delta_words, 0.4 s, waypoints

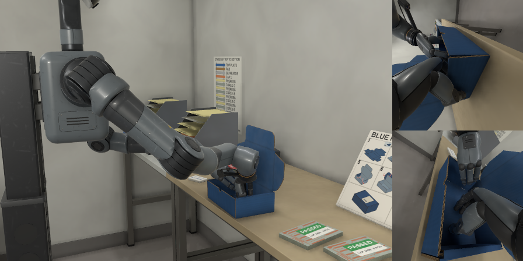R 157 523 1414, 8 100 4, 1 -4 100, 38, tips 16 16 125, 26 71 125, 6 70 124, -15 71 121. L 134 503 1560, 68 68 27, -37 1 93, 15, tips 18 -22 123, 24 -55 126, 6 -52 124, -13 -47 121. Base. Camera 1344, 0 18 98, 100 2 0

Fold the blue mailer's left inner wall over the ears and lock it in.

R down 13 near 5 tipaway 0 close 3t501503499m500499501r500500500 L right 2 up 1 away 2 tipaway 0 close 14t501483496i499514494m500505497r500501500 B500500500
